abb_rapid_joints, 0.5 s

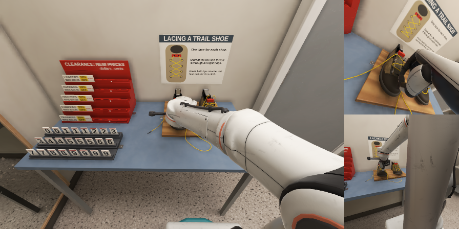R joints -22 -8 126 -80 33 80, 616 123 92, 33 -7 -94, 93 -17 33, 0, tips 25 57 155, 27 75 157, 9 64 89, -14 61 79, -31 59 72. Torso joints 309. Base. Camera 26 158 587, 78 1 -63, 2 -100 0
MoveAbsJ [-22.3,-7.6,126.1,-80.3,33.3,80.4], vmax, fine, tool0;
g_MoveTo 0.0;
Set_thumb [24.6,57.3,154.8];
Set_index [26.8,74.6,156.7];
Set_middle [8.8,64.4,88.6];
Set_ring [-14.2,61.2,79.4];
Set_little [-31.1,59.4,71.8];
Set_torso [309.4];
Set_base [0.0,0.0,0.0];

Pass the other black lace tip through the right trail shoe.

MoveAbsJ [-21.3,-4.2,124.9,-84.9,31.5,85.9], vmax, fine, tool0;
Set_thumb [27.6,76.7,143.4];
Set_index [30.4,55.8,144.5];
Set_middle [8.7,64.4,88.5];
Set_ring [-14.6,60.9,79.5];
Set_little [-30.0,58.5,72.3];
